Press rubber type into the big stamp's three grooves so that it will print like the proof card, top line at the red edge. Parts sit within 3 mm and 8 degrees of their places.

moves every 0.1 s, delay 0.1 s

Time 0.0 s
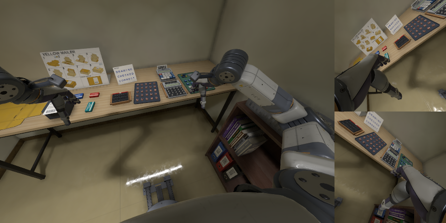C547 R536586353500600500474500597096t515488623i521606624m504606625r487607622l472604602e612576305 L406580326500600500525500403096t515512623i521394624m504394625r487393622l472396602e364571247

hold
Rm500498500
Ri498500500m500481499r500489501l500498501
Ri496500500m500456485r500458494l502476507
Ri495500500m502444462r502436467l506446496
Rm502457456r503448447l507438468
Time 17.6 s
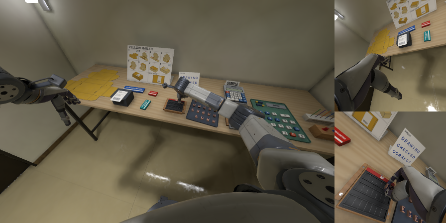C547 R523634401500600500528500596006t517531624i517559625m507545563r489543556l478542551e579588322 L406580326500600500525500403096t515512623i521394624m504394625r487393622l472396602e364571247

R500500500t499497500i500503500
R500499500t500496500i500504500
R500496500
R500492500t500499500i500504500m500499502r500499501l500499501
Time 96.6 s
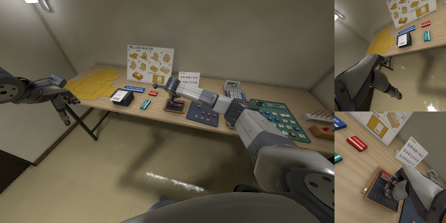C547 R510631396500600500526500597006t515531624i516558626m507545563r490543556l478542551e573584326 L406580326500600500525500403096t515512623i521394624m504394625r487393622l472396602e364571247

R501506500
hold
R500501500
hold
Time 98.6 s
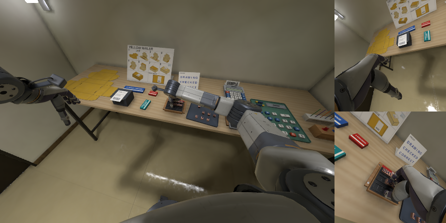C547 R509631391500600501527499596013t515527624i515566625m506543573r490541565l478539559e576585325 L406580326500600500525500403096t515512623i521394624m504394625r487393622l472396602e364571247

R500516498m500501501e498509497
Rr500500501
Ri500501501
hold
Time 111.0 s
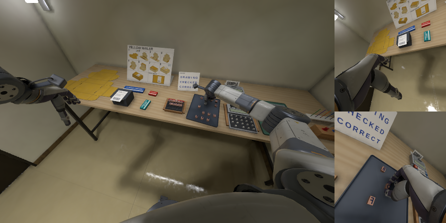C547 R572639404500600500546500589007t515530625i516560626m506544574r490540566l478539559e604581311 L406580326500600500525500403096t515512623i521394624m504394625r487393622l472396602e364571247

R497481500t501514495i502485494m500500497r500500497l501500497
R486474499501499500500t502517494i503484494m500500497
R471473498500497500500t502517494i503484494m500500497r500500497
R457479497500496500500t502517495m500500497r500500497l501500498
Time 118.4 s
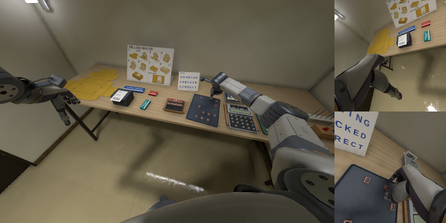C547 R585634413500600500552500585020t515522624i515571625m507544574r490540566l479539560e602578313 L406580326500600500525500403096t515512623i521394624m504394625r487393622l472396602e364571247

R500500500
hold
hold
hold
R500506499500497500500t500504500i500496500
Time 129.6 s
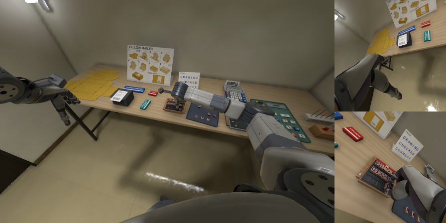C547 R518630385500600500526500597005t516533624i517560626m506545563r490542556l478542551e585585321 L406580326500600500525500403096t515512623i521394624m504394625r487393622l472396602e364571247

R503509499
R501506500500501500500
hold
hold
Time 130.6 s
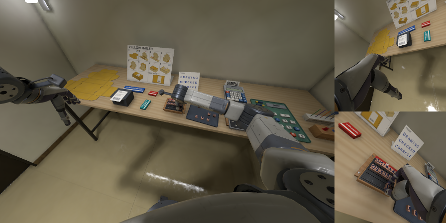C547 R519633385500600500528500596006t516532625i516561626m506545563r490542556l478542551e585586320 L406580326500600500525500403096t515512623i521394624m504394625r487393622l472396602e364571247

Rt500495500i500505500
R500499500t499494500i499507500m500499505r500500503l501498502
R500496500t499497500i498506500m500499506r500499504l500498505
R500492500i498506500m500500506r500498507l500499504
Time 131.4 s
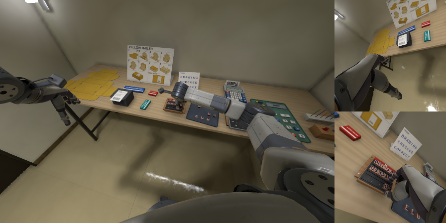C547 R518629382500600500528500596015t515526625i515570626m507544571r490541563l478539556e586585320 L406580326500600500525500403096t515512623i521394624m504394625r487393622l472396602e364571247

R499505492m500500502r500500502
R499513498l500500502
R500519500m500500502r500499501l500500502
R500516499i500501500
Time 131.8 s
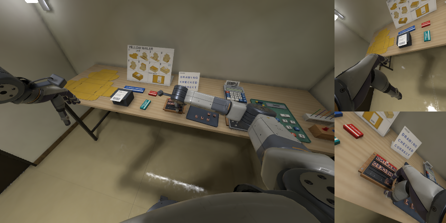C547 R518631380500600502529499596013t515527625i515565625m507544573r490541566l478539559e586586320 L406580326500600500525500403096t515512623i521394624m504394625r487393622l472396602e364571247

hold
R499515499
Ri500502501
hold
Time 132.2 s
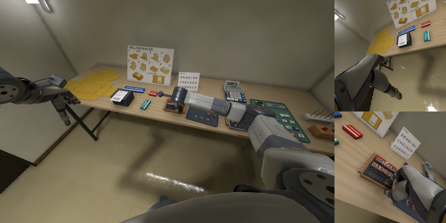C547 R518631381500600503529497596013t515527625i515565624m507544574r490540566l478539559e587586320 L406580326500600501525501403096t515512623i521394624m504394625r487393622l472396602e364571247

hold
R499501499t500496500i500508502
R501488498i500509502
R513484497498502500500i501508501
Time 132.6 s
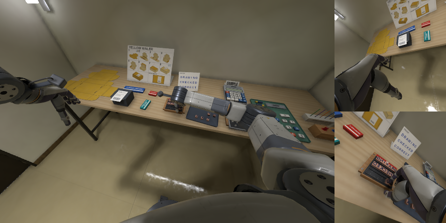C547 R518629379501600500529499596018t515524625i515571626m507544574r490540566l478539559e587585320 L406580326500600500525500403096t515512623i521394624m504394625r487393622l472396602e364571247

R527488493499504501500i500501500e521496490
R541499489500506501500i500498499
R549509487500507500500
R550515487500507500500i500498499
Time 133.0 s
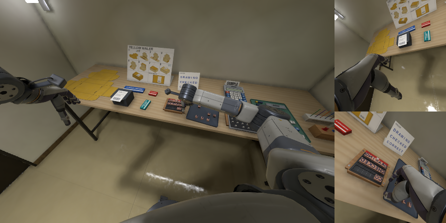C547 R533628375500600500536500593020t515523625i515572626m507544574r490540566l479539559e599583314 L406580326500600500525500403096t515512623i521394624m504394625r487393622l472396602e364571247

R544516489499506500500
R533513492500505500500
R521510494500504500500
R510506497
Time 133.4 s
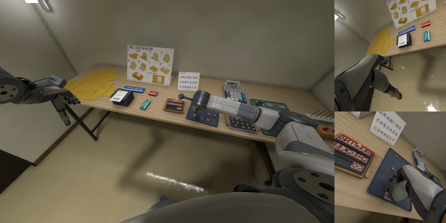C547 R548634371500600500543500590020t515523625i515571625m507544574r490540566l479539559e609582306 L406580326500600500525500403096t515512623i521394624m504394625r487393622l472396602e364571247

hold
hold
R500500500
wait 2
R500507499t500506500i500496500
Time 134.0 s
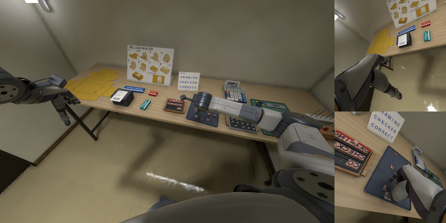C547 R548635371500600500543500590020t515523625i515571625m507544574r490540566l479539559e610582305 L406580326500600500525500403096t515512623i521394624m504394625r487393622l472396602e364571247

R501513499
R501513499i500496500
R500509500t500505500i500496500
Rt500505500i500496500
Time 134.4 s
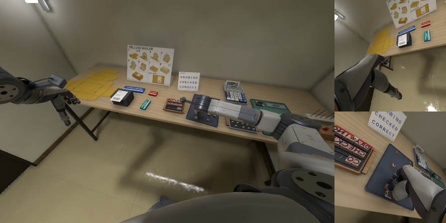C547 R549639371500600500543500590011t515529625i516567625m507544574r490540566l479539559e609583304 L406580326500600500525500403096t515512623i521394624m504394625r487393622l472396602e364571247

Ri500496500
R500500500t500505500i500496500
Rt500505500i500495500
Rt500504499i500497499
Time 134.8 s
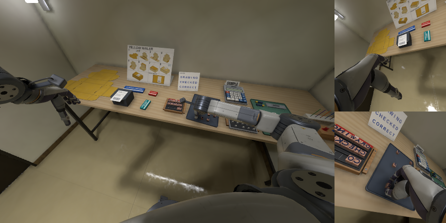C547 R549639371500600500543500590005t515533625i515563626m507544574r490540566l479539559e609583305 L406580326500600500525500403096t515512623i521394624m504394625r487393622l472396602e364571247

R500499500t500510497i501491497m500499498r500500498l500500498
R500491500t501516494i502485494m500500497r500500497l501500497
R498481501t502517493i503484494
R490474505500499500500t502517493i503483494m500500497r500500497l501501497
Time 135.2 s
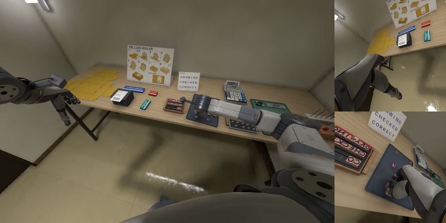C547 R548636371500600500543500590003t515535624i515562625m507544572r490540563l479539557e609582305 L406580326500600500525500403096t515512623i521394624m504394625r487393622l472396602e364571247

R479473509500497500500t502517494m500500497r500500497
R467479515500495499500m500500497l500500498
R459487518500493499500m500500497r500500497l500500498
R456495520500493500500
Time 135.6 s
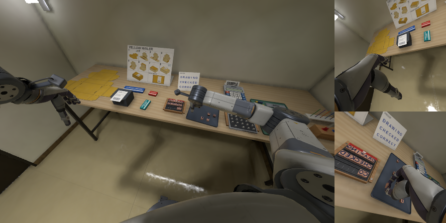C547 R536627376500600500537500593003t515535624i516562625m507544568r490540560l479540554e600582313 L406580326500600500525500403096t515512623i521394624m504394625r487393622l472396602e364571247

R457499520500493500500m500500497r500501497l500501498
R459504518500493500500
R463507516500494500500m500500497l500501498
R473509512500496500500m500500497r500501499
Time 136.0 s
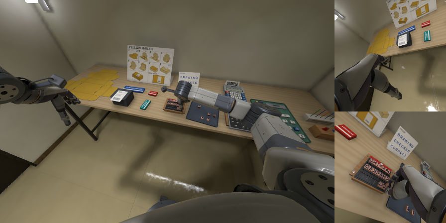C547 R519628384501600499528501596003t515535624i516562625m507544565r490541558l478541552e586584321 L406580326500600500525500403096t515512623i521394624m504394625r487393622l472396602e364571247

R483508508501497501500
R492505503
R498502500m500501499r499501499l500501499
R500500500500500500500
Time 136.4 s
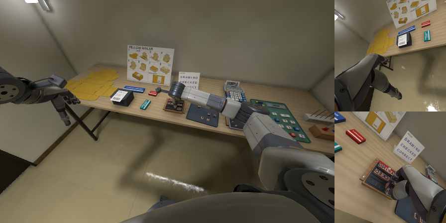C547 R514630386500600500526500597004t515535624i516562625m507545562r490542556l478542551e582585322 L406580326500600500525500403096t515512623i521394624m504394625r487393622l472396602e364571247

hold
hold
hold
R501504498500499500500
R502508497
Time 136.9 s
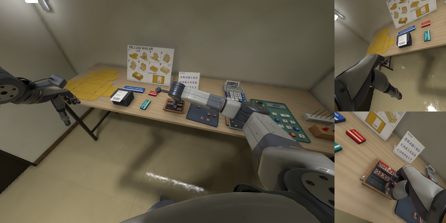C547 R515631386500600500525500597004t515535624i516562625m507545562r490542556l478542551e582585322 L406580326500600500525500403096t515512623i521394624m504394625r487393622l472396602e364571247

R502509498500499500500
R501506499
hold
hold
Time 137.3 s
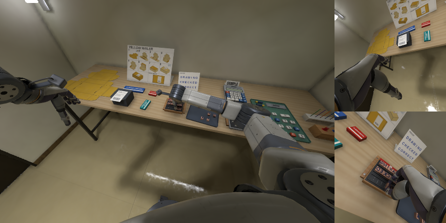C547 R515633385500600500524500597004t515535624i516562625m507545562r490542556l478542551e583586321 L406580326500600500525500403096t515512623i521394624m504394625r487393622l472396602e364571247

hold
R500501500t501509498i501491498
Rt501500500i500499500
Rt500498500i500502500
Rt500496500i500504500
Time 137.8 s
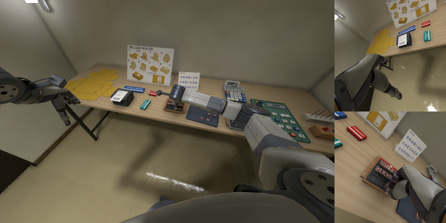C547 R515634385500600500524500597006t516533625i515563625m507545562r490542556l478542551e583586321 L406580326500600500525500403096t515512623i521394624m504394625r487393622l472396602e364571247

R500499500
R500496500
R500491500t500497500m500500501r500500501l500499501
R500489498t500497500i500499500m500499503r500499502
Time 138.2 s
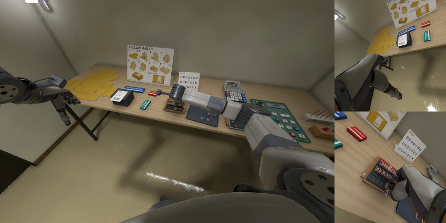C547 R515632385500600500524500597011t515530624i515566625m507545562r490542556l478542551e583586321 L406580326500600500525500403096t515512623i521394624m504394625r487393622l472396602e364571247

R499490491i500499500m500499507r500500504l500500503
R499494484i499500500m500498507r500499503l501499503
R499499487t500499500i500501500m499499506r500499506l501498506
R499505493m499501504
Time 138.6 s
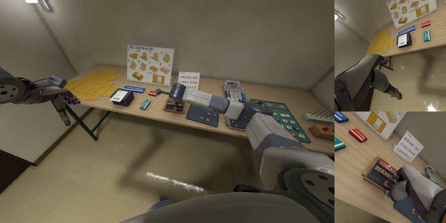C547 R515629381500600500524500597012t515527624i515566625m507543570r490541561l478540555e585585321 L406580326500600500525500403096t515512623i521394624m504394625r487393622l472396602e364571247

R499513498m499501503r500499505l500500503
R499518500m500500502r500500502l500500502
R500516499m500500502r500500502e499509497
R500515498m500500502
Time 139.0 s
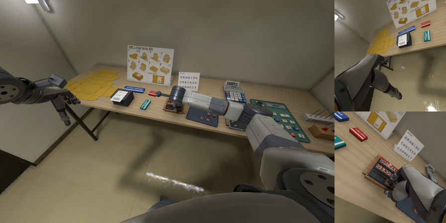C546 R514631382500600502525498597012t515527624i515565624m506543573r490540565l478540559e584587321 L406580326500600501525501403096t515512623i521394624m504394625r487393622l472396602e364571248

Ri499502501
hold
Ri499503502
hold
Ri500504502
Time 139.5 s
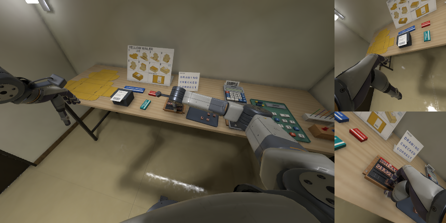C546 R514631382500600503525497597012t515527624i515565625m506544574r490540566l478539559e584587321 L406580326500600501525501403096t515512623i521394624m504394625r487393622l472396602e364571248

hold
R500513499t500496500i500509501l501500501
R500501499i500510501
R503489499t500496500i500511501
R514484498498501500500i499509501
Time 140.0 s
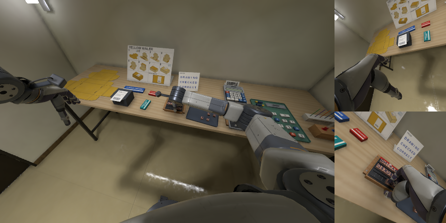C547 R514630380500600501524499597019t515524624i515571626m506544574r490540566l479539560e585586321 L406580326500600500525500403096t515512623i521394624m504394625r487393622l472396602e364571247

R527487493i500499500
R541494487500502500500i500496499
R550499485500503500500i500495499
R554505485499503500500
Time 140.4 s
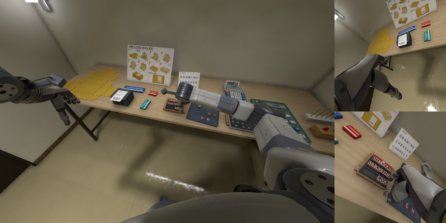C547 R530626376500600501527499596020t515523624i515572625m506544574r490540566l479539560e598582315 L406580326500600500525500403096t515512623i521394624m504394625r487393622l472396602e364571247

R554511485499503500500
R551515485500503500500
R546516486500502500500
R534513490500502500500
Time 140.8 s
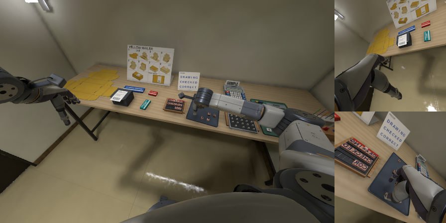C547 R549631370500600500531500595020t515522624i515572625m506544574r490540566l479539560e615577301 L406580326500600500525500403096t515512623i521394624m504394625r487393622l472396602e364571247

R522510494
R510506497
hold
hold
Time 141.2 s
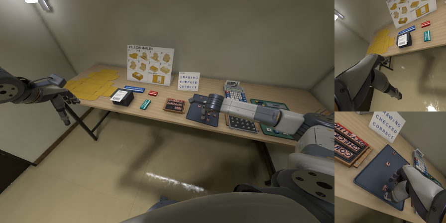C547 R557634368500600500532500595020t515522624i515572625m506544574r490540566l479539560e619575297 L406580326500600500525500403096t515512623i521394624m504394625r487393622l472396602e364571247

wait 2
R500507500500502500500t500505500i500495500
R500513499500504500500
R500514499i500495500
R500509500500502500500t500504500i500495500
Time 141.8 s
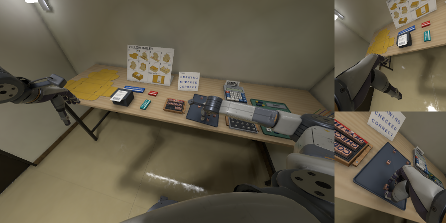C547 R557638367500600500535500593014t515527624i515567625m506544574r490540566l479539560e618577298 L406580326500600500525500403096t515512623i521394624m504394625r487393622l472396602e364571247

R500504500t500504500i500495500
Rt500504500i500495500
R500500500t500504500i500495500
Rt500504500i500495500
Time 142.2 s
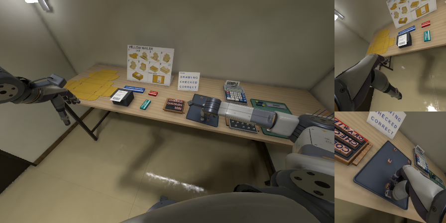C547 R557639367500600500536500593007t515531625i515562626m506544574r490540566l479539560e617578298 L406580326500600500525500403096t515512623i521394624m504394625r487393622l472396602e364571247

Rt500501500i500498500
R500499500t500507498i501493498m500500499r500500499l500500499
R500491500t501514495i502487495m500500497r500500497l500500497
R498481501t502517494i503483494
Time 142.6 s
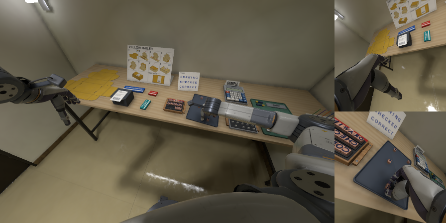C547 R557638367500600500536500593005t515532624i515560626m506544573r490540565l479540559e617577298 L406580326500600500525500403096t515512623i521394624m504394625r487393622l472396602e364571247

R489474505500499500500i503484494m500500497r500500497
R476474509500498500500t502517495i503483494m500500497r500500497l501501498
R464479515500497500500m500500497l501501498
R457486519500497500500m500500497r500500497l501501498
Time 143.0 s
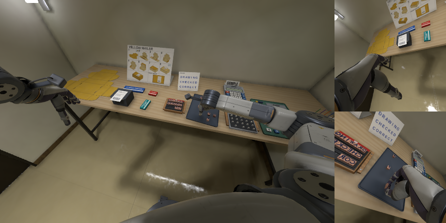C547 R549628371500600500534500594004t515533624i516560625m506544569r490540561l479540556e612578304 L406580326500600500525500403096t515512623i521394624m504394625r487393622l472396602e364571247

R454494520500497500500m500500497r500500497l500500498
R454499519500497500500
R454500519500497500500t502517494m500500497r500501497l500500498
R454500519500497500500
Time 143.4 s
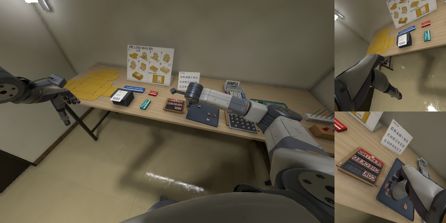C547 R529626379500600500530500595004t515533624i516560625m506544566r490540559l479540553e596582316 L406580326500600500525500403096t515512623i521394624m504394625r487393622l472396602e364571247

R456504518500497500500m500500497l500501498
R461508516500497500500
R471509512501498500500m500501498r500501499
R482509508501498500500
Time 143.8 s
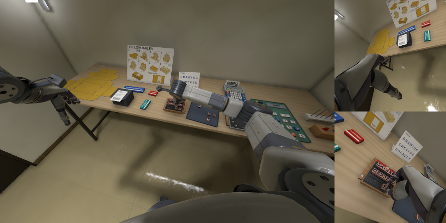C547 R513629386500600499526501597004t515533624i516560626m506544563r490541557l478541552e581584323 L406580326500600500525500403096t515512623i521394624m504394625r487393622l472396602e364571247

R492505504
R497502501r499501499
hold
hold
hold
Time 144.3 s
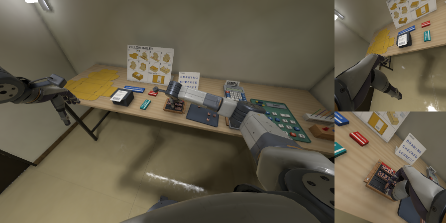C547 R511630387500600500525500597004t515533624i516560626m506545563r490543556l478541551e579585324 L406580326500600500525500403096t515512623i521394624m504394625r487393622l472396602e364571247

R502504499500501500500
R502508498
R502508498500501500500
R501505500
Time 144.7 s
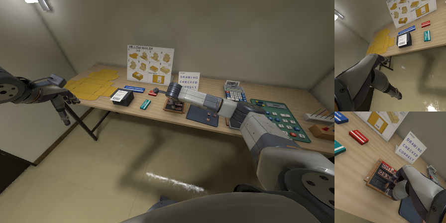C547 R511632387500600500526500597005t515533624i516560626m506545563r489543556l478541551e579586323 L406580326500600500525500403096t515512623i521394624m504394625r487393622l472396602e364571247

R500503500
R500501500
R500500500
hold
Rt502513496i502487495
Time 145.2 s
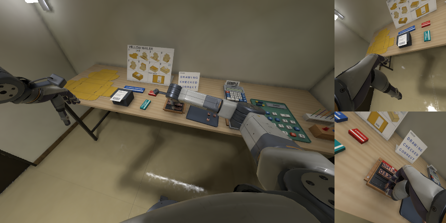C547 R511633387500600500526500596005t515533624i516560626m506545563r489543556l478541551e579586323 L406580326500600500525500403096t515512623i521394624m504394625r487393622l472396602e364571247

Rt501504499i501495499
R500501500t500499500i500501500
Rt500497500i500503500
Rt500495500i500505500
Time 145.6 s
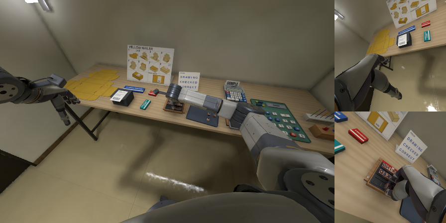C547 R511633387500600500526500596008t515531624i516562626m506545563r489543556l478541551e579586323 L406580326500600500525500403096t515512623i521394624m504394625r487393622l472396602e364571247

R500499500t500494500i499506500m500498503r500500503l500499502
R500496500t500496500i499504500m500499503r500499504l501498505
R500492501t500499500m500499507r500498507l500499504
R500489499i499503500m500500504r500499504e500499500
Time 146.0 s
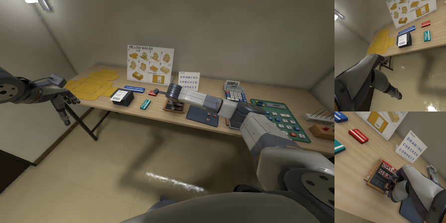C547 R511632387500600500526500596014t515526624i515567626m506544566r490541560l478540555e579585323 L406580326500600500525500403096t515512623i521394624m504394625r487393622l472396602e364571247

R499490490i500501500r500501503l500500502
R497494483i500499500m500499504r500500502
R498499486
R499505493r500500502l501500502
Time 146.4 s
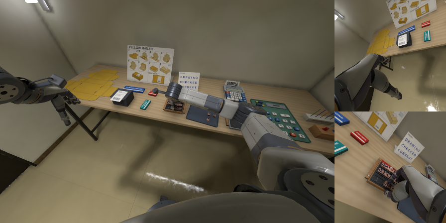C547 R511629382500600500526500596013t515527624i515568626m507542572r490541564l478540557e580586323 L406580326500600500525500403096t515512623i521394624m504394625r487393622l472396602e364571247

R499513498m500500502r500500502
R499518500m500501502
R500516499r500499501
Rl500499501
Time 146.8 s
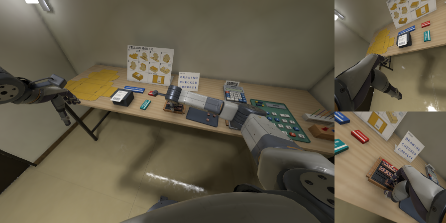C546 R510631383500600502527498596013t515527624i515566625m507543574r490541566l479540559e580587323 L406580326500600501525501403096t515512623i521394624m504394625r487393622l472396602e364571248

hold
hold
R499515498i500502501
hold
Ri500503501
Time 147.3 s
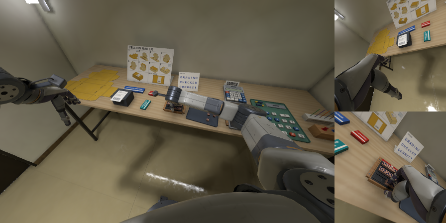C546 R511631383500600503527497596013t515527624i515566625m507543574r490540566l478539560e580587323 L406580326500600501525501403096t515512623i521394624m504394625r487393622l472396602e364571248

hold
R499513498t500496500i500507501
R499501499i501508501
R502488500i501509501
R513484504
R527487505499501500500i499500500
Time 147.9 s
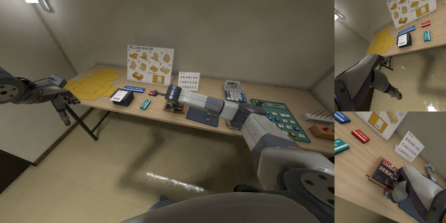C547 R511628381500600500526500596021t515523624i516574626m507543574r490540566l478539560e582585322 L406580326500600500525500403096t515512623i521394624m504394625r487393622l472396602e364571246

R542494508i499497500
R551499510500501500500i499496500
R555501512500501500500e537494481
R555500511500502500500
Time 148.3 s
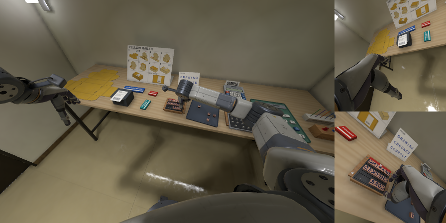C547 R529626385500600500528500596020t515523624i515572626m507543574r490540566l478539560e596582316 L406580326500600500525500403096t515512623i521394624m504394625r487393622l472396602e364571247

R555500511
R555499511500502500500
R556500511
R555501511500501500500
